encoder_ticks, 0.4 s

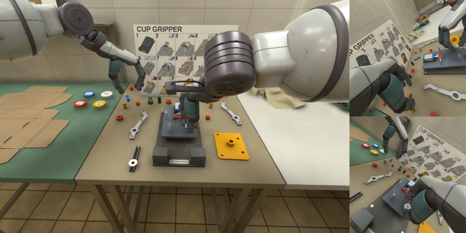R joints 147 43 -104 129 64 -71 83, 653 -33 77, 1 4 -100, 98 18 1, 13, tips 22 41 153, 34 74 154, 8 73 154. L joints -33 130 73 93 114 -53 -18, 823 187 114, 0 0 -100, -57 82 0, 45, tips 22 -25 153, 34 -91 155, 9 -90 154. Torso joints 279. Base. Camera 265 2 392, 80 2 -60, 2 -100 0
3720,2536,860,3512,2778,1244,2994,13,22,41,153,34,74,154,8,73,154,1669,3529,2876,3102,3344,1448,1839,45,22,-25,153,34,-91,155,9,-90,154,279,0,0,2048

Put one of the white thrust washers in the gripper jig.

3717,2534,846,3514,2762,1252,3004,0,21,51,150,33,69,153,8,69,152,1670,3530,2876,3102,3344,1448,1839,45,22,-25,153,34,-91,155,9,-90,154,278,0,0,2048
